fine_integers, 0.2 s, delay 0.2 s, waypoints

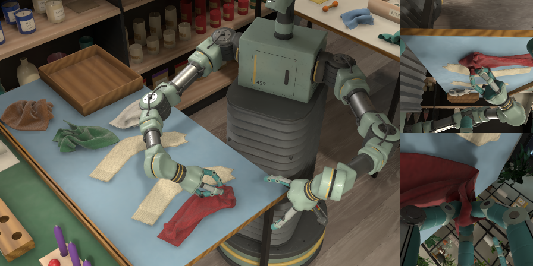R 511 -22 46, -44 70 -57, -30 48 82, 5, tips 0 -12 144, 9 5 144, -9 5 144. L 564 209 147, -22 -57 -79, 95 6 -30, 142, tips 0 82 147, 71 -41 146, -71 -41 147. Base. Camera 1600 472 1315, -68 -35 -65, -44 90 -2
51143,-2170,4571,7057,-24746,-12981,537,0,-1209,14411,882,518,14391,-864,450,14355,56393,20872,14721,18093,21147,-8950,14210,0,8170,14686,7115,-4108,14607,-7107,-4104,14660,0,0,0

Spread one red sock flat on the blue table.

51245,-2346,4402,7156,-24972,-12719,0,0,-176,13812,-605,-295,13471,532,-280,13489,56395,20869,14722,18087,21137,-8960,14210,0,8157,14709,7105,-4108,14615,-7125,-4115,14667,30,28,10
